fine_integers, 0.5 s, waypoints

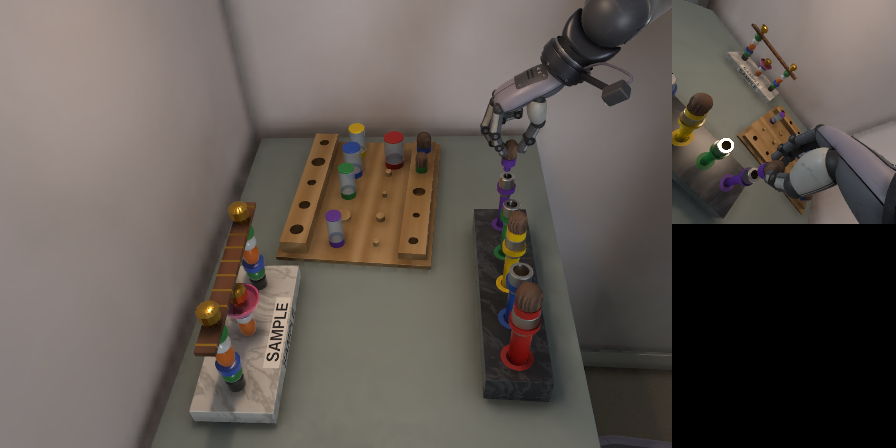R 410 -192 195, 0 0 -100, 100 6 0, 13, tips 13 26 104, 20 51 105, 5 53 105, -8 36 47. Base. Camera 475 486 687, 21 -70 -68, -98 -19 -10
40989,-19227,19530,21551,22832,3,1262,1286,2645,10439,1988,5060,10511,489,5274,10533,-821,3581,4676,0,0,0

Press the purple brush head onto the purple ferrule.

41006,-19168,18861,21715,23027,-668,58,1486,4604,9687,1888,4210,10211,489,4274,10133,-816,3507,4739,25,3,1
